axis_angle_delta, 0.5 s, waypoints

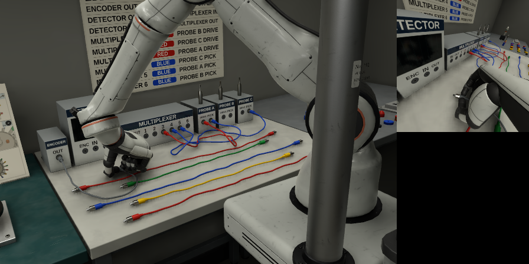R 637 270 -3, 38 16 -91, 37 -93 0, 0, tips 25 50 154, 27 78 156, 9 62 98, -14 57 87, -30 57 78. Base. Camera -376 525 482, 83 -44 -34, -48 -88 -4

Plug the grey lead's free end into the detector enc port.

position: -0.4 1.2 7.5; rotation: 0.48 0.11 -0.87 5.2; thumb: 0.0 0.8 -0.3; index: 0.1 -0.7 -0.3; middle: 0.0 0.1 -0.7; ring: -0.1 0.1 -0.6; little: 0.0 0.2 -0.6
